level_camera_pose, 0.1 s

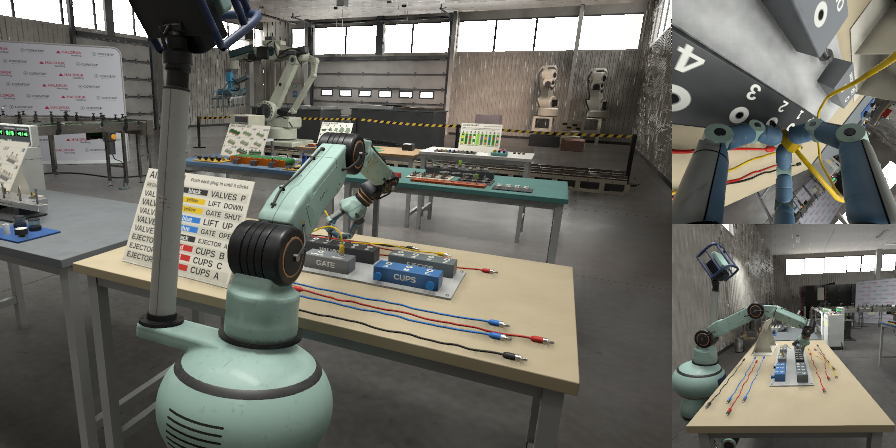R -7 431 1519, -66 75 5, -72 -65 25, 11, tips 0 -11 131, 12 7 132, -14 8 132. Base. Camera 510, 1 25 97, 100 -3 0
R498608630434575505428435525011t500500500i500500500m500500500 B500500500

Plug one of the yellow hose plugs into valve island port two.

R498608630434575505428435525000t500500501i487497491m514495490
